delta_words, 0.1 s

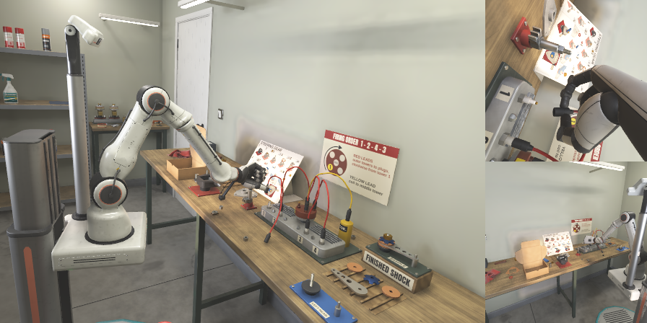R 169 518 1409, 93 35 4, -2 -6 100, 0, tips 22 49 154, 35 79 156, 9 64 89, -15 62 79, -31 60 72. Base. Camera 681, 2 27 96, 100 -8 0

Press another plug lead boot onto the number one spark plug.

R right 13 down 18 away 16 tipnear 2 tipleft 1 close 1t504516492i494485490m500500500r500500499l500500500 B500500500
